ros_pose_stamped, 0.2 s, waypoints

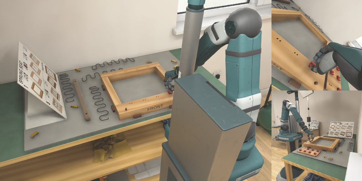R 52 448 85, -1 2 -100, 2 100 2, 22, tips 15 28 124, 20 65 125, 4 65 125. Base. Camera -484 -400 830, 30 74 -61, 92 -38 -1
pose: {position: {x: 0.0522, y: 0.4485, z: 0.0853}, orientation: {x: -0.012, y: -1.000, z: -0.010, w: 0.003}}
gripper: {position: 0.0223}
thumb: {thumb_x: 0.0153, thumb_y: 0.0276, thumb_z: 0.1239}
index: {index_x: 0.0199, index_y: 0.0650, index_z: 0.1252}
middle: {middle_x: 0.0037, middle_y: 0.0647, middle_z: 0.1250}
base: {forward: 0.0000, left: 0.0000, turn_left: 0.000}

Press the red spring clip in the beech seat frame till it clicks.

pose: {position: {x: 0.0525, y: 0.4483, z: 0.0876}, orientation: {x: -0.012, y: -1.000, z: -0.001, w: 0.002}}
gripper: {position: 0.0226}
thumb: {thumb_x: 0.0153, thumb_y: 0.0277, thumb_z: 0.1239}
index: {index_x: 0.0199, index_y: 0.0645, index_z: 0.1251}
middle: {middle_x: 0.0037, middle_y: 0.0657, middle_z: 0.1250}
